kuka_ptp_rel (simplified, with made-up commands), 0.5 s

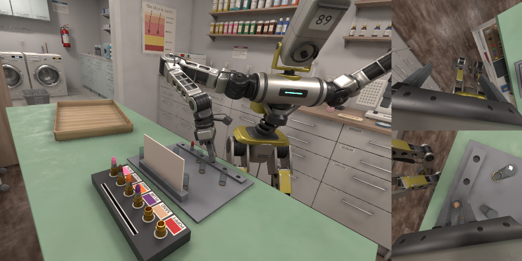R joints 58 111 -75 139 -78 59 -52, 243 -319 43, 9 33 -94, 97 -25 0, 25. L joints -17 136 46 110 138 -92 46, 337 222 305, 0 0 -100, 0 -100 0, 110. Torso joints 325. Base. Camera 884 -457 398, -92 9 -37, 6 99 9

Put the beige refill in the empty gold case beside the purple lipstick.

R: PTP_REL {A1 1.56, A2 1.27, A3 3.25, A4 0.42, A5 3.53, A6 3.35, A7 -0.19}
R: GRIP(0.2)
